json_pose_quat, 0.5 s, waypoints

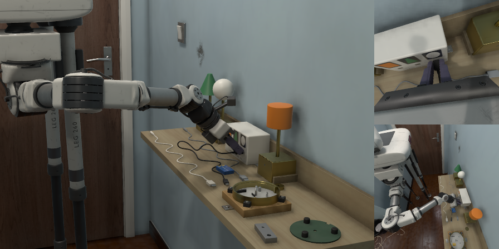R 489 541 46, 9 69 -72, 99 -15 -1, 16. Base. Camera 1738 -284 518, -85 45 -26, 46 89 1
{"arm": {"position": [0.489, 0.541, 0.046], "rotation": [0.248, -0.705, -0.604, -0.278], "gripper": 0.016}, "base": [0.000, 0.000, 0.000]}

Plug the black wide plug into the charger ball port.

{"arm": {"position": [0.490, 0.542, 0.046], "rotation": [0.253, -0.702, -0.601, -0.285], "gripper": 0.000}, "base": [0.000, 0.000, 0.001]}
